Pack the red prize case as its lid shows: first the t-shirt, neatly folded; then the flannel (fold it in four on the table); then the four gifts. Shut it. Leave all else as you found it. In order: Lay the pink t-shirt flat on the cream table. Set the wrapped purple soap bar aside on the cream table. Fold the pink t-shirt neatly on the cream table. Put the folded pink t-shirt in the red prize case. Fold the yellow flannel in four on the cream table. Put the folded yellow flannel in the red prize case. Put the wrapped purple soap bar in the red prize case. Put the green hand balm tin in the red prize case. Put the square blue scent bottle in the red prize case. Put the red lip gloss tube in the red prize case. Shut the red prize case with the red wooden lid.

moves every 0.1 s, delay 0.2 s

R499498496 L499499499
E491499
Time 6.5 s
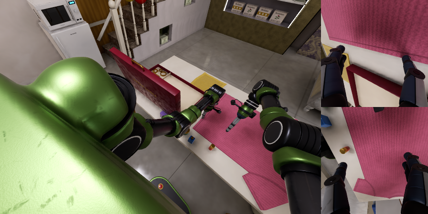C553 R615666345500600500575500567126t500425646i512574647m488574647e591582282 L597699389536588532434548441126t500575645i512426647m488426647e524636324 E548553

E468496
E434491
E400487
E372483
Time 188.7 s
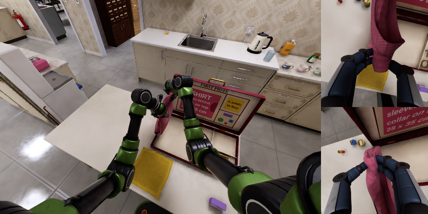C549 R524655412506594534584513447011t500480644i512509646m488508647e549642306 L504655367507594534596504471004t500515643i512494645m488494645e463649284 E494549

hold
hold
hold
hold
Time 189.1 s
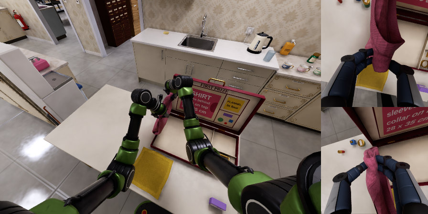C549 R524655412506594534584513447011t500480644i512509646m488508647e549642306 L504655367507594534596504471004t500515643i512494645m488494645e463649284 E494549

hold
hold
hold
hold
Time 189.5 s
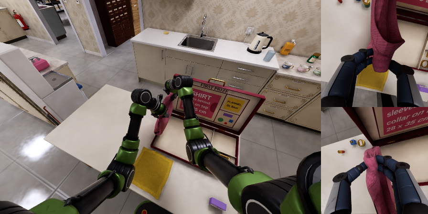C549 R524655412506594534584513447011t500480644i512509646m488508647e549642306 L504655367507594534596504471004t500515643i512494645m488494645e463649284 E494549

hold
hold
hold
R505500496500500500500 L504500496
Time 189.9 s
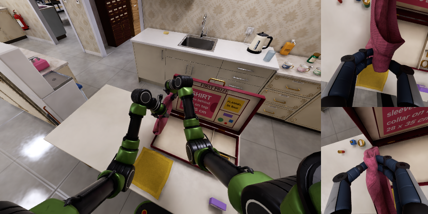C549 R524655412506594534584513447011t500480644i512509646m488508647e549642306 L504655367507594534596504471004t500515643i512494645m488494645e463649284 E494549

R510501493499500500500 L508501494499500500500
R513503492 L512503492
R514505492499500500500 L513504492499501500500
R512506493499500500500 L512506493499501500500
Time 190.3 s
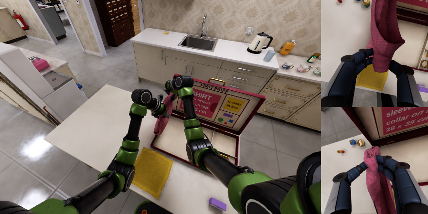C549 R526656411506594533584513448011t500480644i512509646m488508647e550643305 L505656367507594533596504471004t500515643i512494645m488494645e464649283 E494549

R510508494 L510508494499501500500
R507510495498500500500 L508509495
R504511496 L506511496499500500500
R502514498 L504513496499500500500
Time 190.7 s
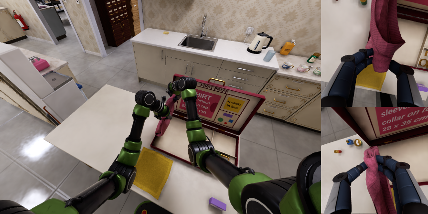C549 R529658409506595532584512448011t500480644i512509646m488508647e551644304 L509658365507595532595503470004t500515643i512494645m488494645e464649282 E494549

R500517498499500500500 L502517497498500500500
R500520499499500500500 L501520497
R500522498499499499500 L501523498498501500500
R501523498 L501524498
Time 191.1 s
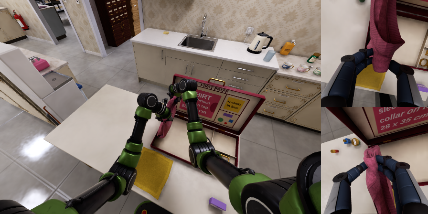C549 R530662409506595530584511448011t500480644i512509646m488508647e552644303 L510661364506595531595503470004t500515643i512494645m488494645e465650281 E494549

R502524498499500500500 L502524497499501500500
R504524497498500500500 L503523496
R506524496 L506522495499501500500
R509522495 L509523494
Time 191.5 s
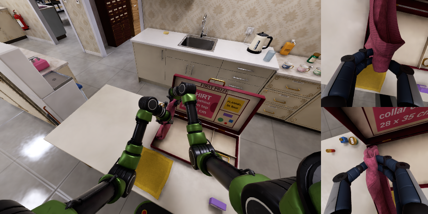C549 R530669408506595529585510448011t500480644i512509646m488508647e552646301 L511669364506596529595503469004t500515643i512494645m488494645e464651279 E494549

R511522493499500500500 L512522493499501500500
R514522492499500500500 L514522492499500500500
R515522491499500500500 L515521491499500500500
R516521491499500500500 L515521491499500500500
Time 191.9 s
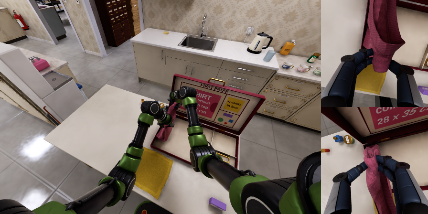C549 R533676407506596528585509448011t500480644i512509646m488508647e553647300 L513676363506596528595503469004t500515643i512494645m488494645e464652277 E494549

R516520492499499500500 L515520491499501500500
R516519492498500500500 L515519491499501500500
R516518491 L516518491498501500500
R516517491498500499500 L516518491
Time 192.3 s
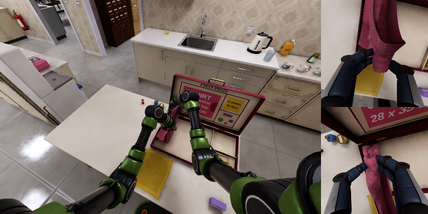C549 R537683405506596526585509448011t500480644i512509646m488508647e555649297 L518683361506596526595502468004t500515643i512494645m488494645e465653275 E494549

R516517491 L517517491
R517516491 L517516490499500500500
R516515491499500500500 L516514491
R512510493 L512510492499501500500
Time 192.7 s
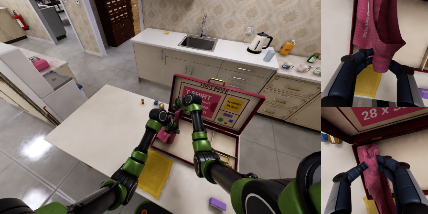C549 R542688403506597524585507448011t500481644i512509646m488508647e557650295 L523688358506597524595502468004t500515643i512494645m488494645e466653274 E494549

R507505495499500500500
R503502497
L500500498500500499500
hold
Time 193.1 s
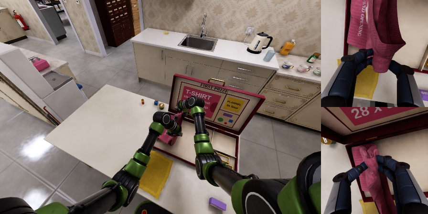C549 R546692401506597524585507449011t500481644i512509646m488508647e558651293 L527692357506597524594502467004t500515643i512494645m488494645e467653274 E494549

hold
hold
hold
hold
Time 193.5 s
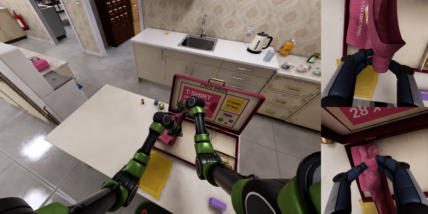C549 R547693401506597523586507449011t500481644i512509646m488508647e559651293 L527693356507597523595501467004t500515643i512494645m488494645e468653273 E494549

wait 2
R508506495500500500500 L509506494500500501500
R517514490499500501500 L518514490499500501500
R525520486 L525520485499500502500
R528523484499499502500 L528522484499501502500
R528523484499499502500 L528523483499501502500
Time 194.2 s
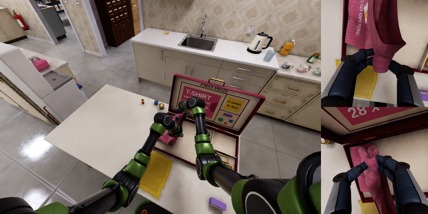C549 R549694400506597523586506449011t500481644i512509646m488508647e559652292 L529694355506597523595502467004t500515643i512494645m488494645e468653273 E494549

R527522485 L527523484499501502500
R526522485498500501500 L525522485499500502500
R524520487498500501500 L524521486499500502500
R523520487 L523520486499500502500
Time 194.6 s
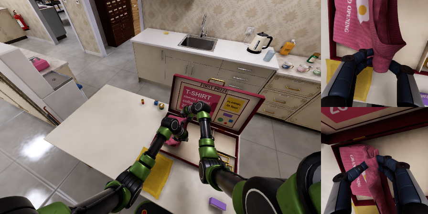C549 R557701396504598522586508450011t500481644i512509646m488508647e562653288 L538701351504598522594504467004t500515643i512494645m488494645e471653272 E494549

R522520487499499501500 L522519486498500502500
R521519488499500501500 L522519487498500502500
R520519488499500502500 L521518487499501502500
R519518489499500502500 L520518488499501502500
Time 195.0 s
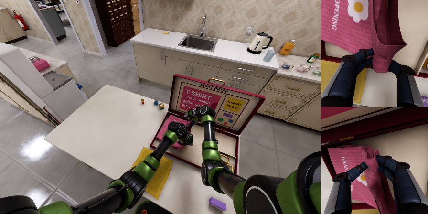C549 R564708392503598520586508450011t500481644i512509646m488508647e564654286 L545708347501598520594506467004t500515643i512494645m488494645e475651273 E494549

R519517489498499502500 L519517488499501502500
R518516489 L518517489499500503500
R516515490 L517516489499500502500
R515515491499500501500 L516515490499500502500
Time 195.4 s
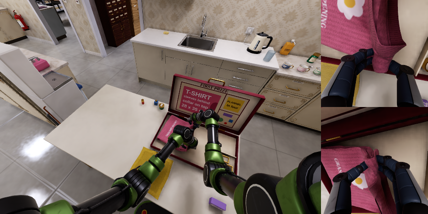C549 R570714389501598518586509450011t500481644i512509646m488508647e566655285 L551714344499598519594508466004t500515643i512494645m488494645e479649274 E494549

R513514492499500501500 L514514491498500502500
R511513493498500502500 L512513492
R510512494 L510512494499500502500
R509511494498499502500 L509511494499501502500
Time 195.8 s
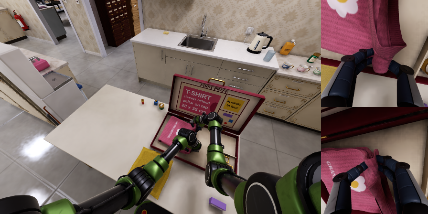C549 R575719386499599517586509450011t500481644i512509646m488508647e568655284 L556719341496598517594510466004t500515643i512494645m488494645e483647275 E494549

R508510495 L509510495499501503500
R508509495 L508510494
R507509495499499501500 L507509495499500502500
R506508496498500502500 L506508495498500502500
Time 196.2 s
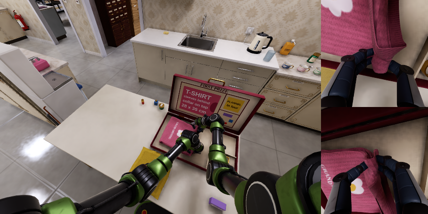C549 R578723384497599515587510451011t500481644i512509646m488508647e570654285 L560722340494599516593512466004t500515643i512494645m488494645e487644277 E494549

R505508496 L505507496498500502500
R504507497498500502500 L504506497498500502500
R503506498 L502506497499500502500
L501504498499500502500
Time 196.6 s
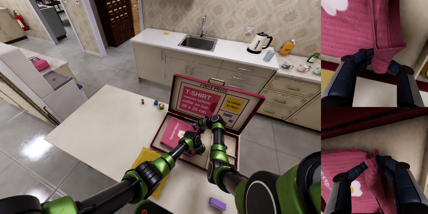C549 R580726383495599513587511451011t500481644i512509646m488508647e571653287 L562726339491599514593514465004t500515643i512494645m488494645e492640280 E494549

hold
hold
hold
hold
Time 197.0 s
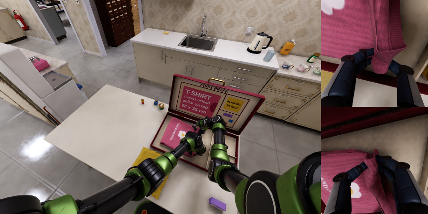C549 R581727383494599512587511451011t500481644i512509646m488508647e572653288 L563727338489599513593515465004t500515643i512494645m488494645e494639281 E494549

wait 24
R500501499499499501500 L499500499
R500502499498499501500 L499502499499501501500
R500503499497499502500 L499504499498501502500
R500503499497499502500 L499505499497501502500
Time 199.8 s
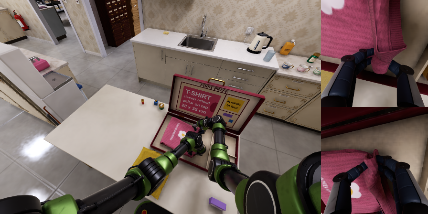C549 R581727383494599512587511452011t500481644i512509646m488508647e572652288 L563727338489599513593515465004t500515643i512494645m488494645e494638281 E494549

R500504499497499502500 L499505499497501502500
R499505499497499502500i500479490 L499505499497500502500
R499505500496499502500 L499505500497500502500
R499505500496499502500 L497505499497500502500e527453528
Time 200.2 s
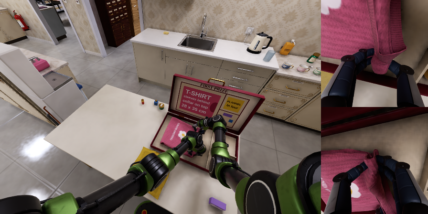C549 R581729383491599509587512452011t500481644i512509646m488508647e574651292 L563729339487599510592516464004t500515643i512494645m488494645e498633285 E494549

Le523458524
hold
L495502497
Le501497502
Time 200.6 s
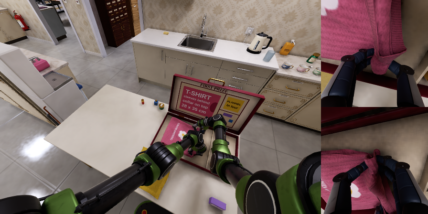C549 R582729384489599506587512453011t500481644i512509646m488508647e575649295 L563729339485599508592517463004t500515643i512494645m488494645e504623291 E494549

hold
hold
hold
R499502499500500500500
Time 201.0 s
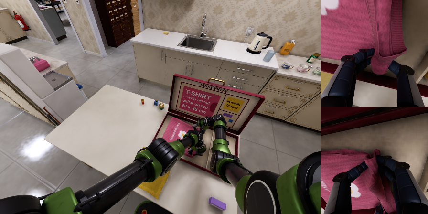C549 R581730384489599505587512453011t500481644i512509646m488508647e575649295 L563729339485599508592517463004t500515643i512494645m488494645e506619293 E494549

hold
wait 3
R499501498t500525488i500480490m500477488 L499502497t500477489i500518491m500518490e490519491
R500501498t500513495i500494496m500492495 L499501497500499499500t500490495i500504497m500504496e482534483
R501501497499500499500t500491501i500517501m500517500 L500500495500498498500t500513502i500480502m500480502e480538480
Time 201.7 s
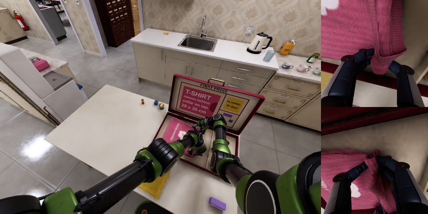C549 R582730384489599505587512453011t500481644i512509646m488508647e575649295 L563729339485599508592517463004t500515643i512494645m488494645e505619293 E494549

R502501497t500476502i500526501m500531500 L500499495500498497500t500528502i500471502m500471502
R503501497t500473502i500531501m500530500 L500500495500498497500t500531502i500463501m500464501
R503500497499500499500t500475501i500530499m500531498 L501499496501498496500i500467499m500467499
R503501496t500483499i500525498m500525497 L502499496501498496500t500509500i500474497m500474497
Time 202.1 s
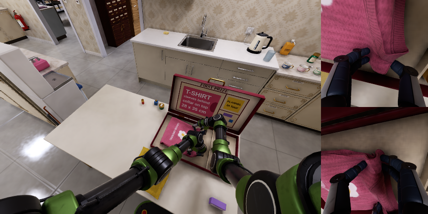C549 R582729383489599505587512453049t500464645i512530647m488529647e575649295 L564729338487599507593515465049t500537645i512471647m488471647e500630287 E494549

R503501496500500498500t500489499i500519497m500520497 L502499496501498497500t500504500i500491499m500483497
R503501496t500494499i500512498m500513498 L502499497500498497500i500503501m500498500
R503501496500500499500t500506500i500495501m500494501 L503499497500498497500t500501500i500508501m500507501
R503500496499500499500t500521499i500480501m500480501 L502499497500498497500t500499500i500506501m500510502
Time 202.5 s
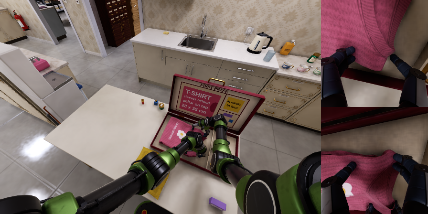C549 R583729383491599504588510453087t500448645i512552645m488551644e575649295 L565729337490599508594512467080t500546645i512449645m488447645e498633285 E494549

R503500496t500533496i500470499m500471499 L502499497501498497500t500498500
R503500496t500531494i500472497m500472497 L502499497501498498500
R503500497500500499500t500521495i500480497m500480497 L503499497500498498500m500503500
R503500497t500509499i500489499m500488499 L503499497500498498500i500501500m500503500
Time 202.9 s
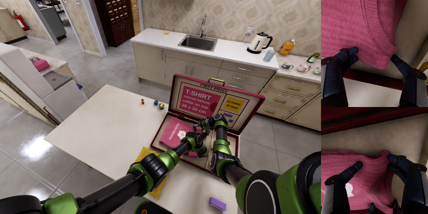C549 R584730382492600503588509453046t500470643i512532645m488532645e575649294 L566729337493599508595509469073t500545645i512456646m488455646e497635284 E494549

R503499497500500499500t500500502i500495501m500495501 L503499497
R503499497t500498503i500499502m500499502 L502499497500499498500
R503499497499500498500t500498502m500500502 L502500497500499498500m500503500
R503500497t500498502i500500501m500501502 L502500497500499498500
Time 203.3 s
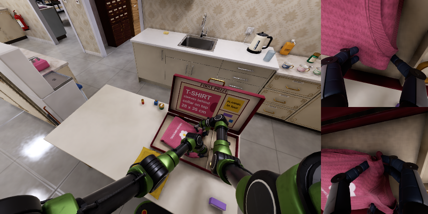C549 R585730381492600503588508453023t500480642i512520644m488519644e575649294 L567729336494600508595508471071t500545645i512456646m488456646e496635283 E494549

R503500497i500500501 L502500497500499498500i500501501m500503501
R503500497t500499501 L502500497500499498500
R503500497500500499500i500500501 L502500497500499498500
Li500502500
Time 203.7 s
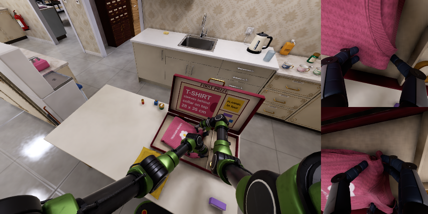C549 R587729381494600503588507453028t500476644i512521646m488520646e576649293 L568729336496600508596506472071t500544645i512456647m488457647e496636283 E494549

Rt500500501 Lm500503500
L500500498
hold
Rt500501500
Lm500503499
hold
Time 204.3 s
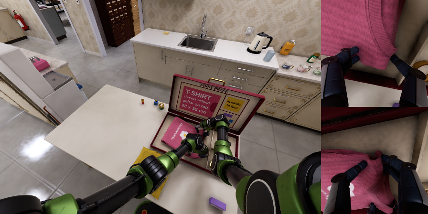C549 R588729380494600503588507453029t500474645i512521647m488520646e576649293 L569729336497600508596505472070t500544645i512457647m488458646e496636283 E494549

hold
hold
hold
hold
hold
Lm500501500
Lm500501501
hold
Li500500499
hold
hold
hold
hold
Li500500501
Lm500501500
hold
hold
Li500501500
hold
hold
hold
hold
hold
hold
hold
hold
hold
hold
Lm500501499
hold
hold
Lm500501500
hold
hold
Lm500501501
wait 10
R500500498
R501500498
hold
R501500498
R501499498
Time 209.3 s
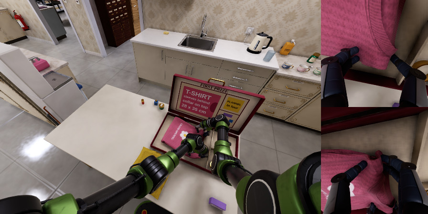C549 R588729380494600503588506453030t500474645i512521647m488521646e576649293 L569729335497600508596505472070t500544645i512457647m488457647e496636283 E494549

hold
hold
hold
hold
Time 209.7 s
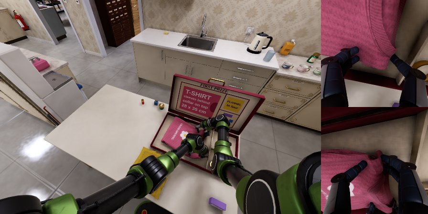C549 R588729380494600503588506453030t500474645i512521647m488521646e576649293 L569729335497600508596505472070t500544645i512457647m488457647e496636282 E494549

R499500499
hold
hold
hold
Lm500500501
hold
hold
Li500501501
hold
Lm500500499
hold
hold
hold
Li500500499
hold
hold
hold
Lm500501501
Li500501500
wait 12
Lm500500499
hold
Li500501501
hold
Lm500500501
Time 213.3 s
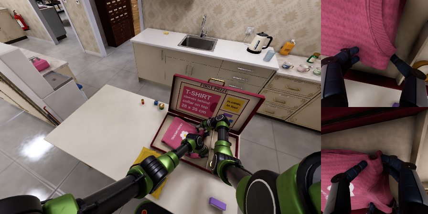C549 R588729380494600503588506453030t500474645i512521647m488521646e576649293 L569729335497600508596505472070t500544645i512457647m488457646e496636282 E494549

hold
Lm500501501
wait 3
Li500500499
hold
hold
Rt500501500i500501500m500501501
Rt500495500i500507500m500507501
Rt500485501i500518501m500518501
Rt500480500i500523500m500524500
Rt500481500i500519500
Rt500484499m500512499
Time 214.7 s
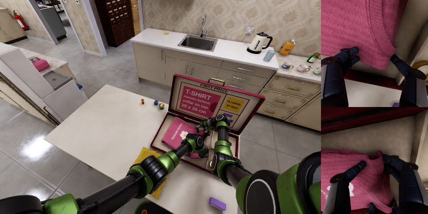C549 R588729380494600503588506453040t500470646i512527647m488527647e576649293 L569729335497600508596505472070t500544645i512457646m488457647e496636282 E494549

Rt500489499m500507499 Li500501501
Rt500492499m500505499
hold
Rt500498500m500503500
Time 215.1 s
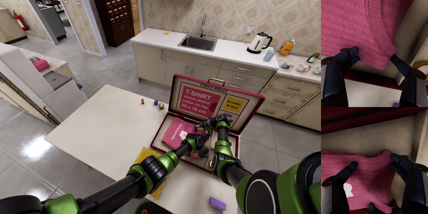C549 R588729380494600503588506453078t500450645i512545647m488545647e576649293 L569729335497600508596505472071t500544645i512457646m488457647e496636282 E494549

Rt500504501i500498500m500497501
Rt500510501i500495500m500493501
Rt500515500i500491499m500489500 Li500501500
Rt500514499i500491499m500489499
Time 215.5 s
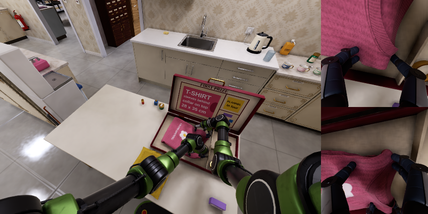C549 R588729380494600503588506453080t500449645i512545647m488547647e576649293 L569729335497600508596505472070t500544645i512457647m488457647e496636282 E494549

Ri500492499m500491499
Rt500506500i500493500m500493500
Rm500495500
hold
